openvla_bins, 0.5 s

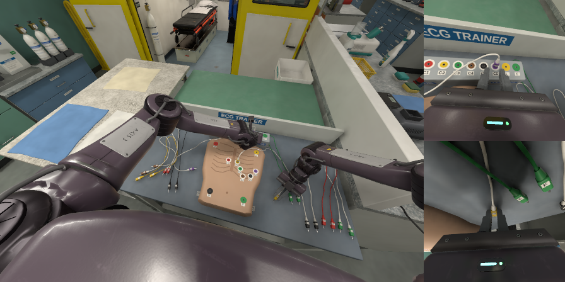R 314 264 675, -43 80 43, 66 60 -45, 12. L 222 -41 777, 36 -18 92, 92 21 -32, 22. Base. Camera 718, 0 -60 -80

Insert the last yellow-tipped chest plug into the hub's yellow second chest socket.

128 128 128 128 128 128 0 94 122 90 84 125 70 60 128 128 128
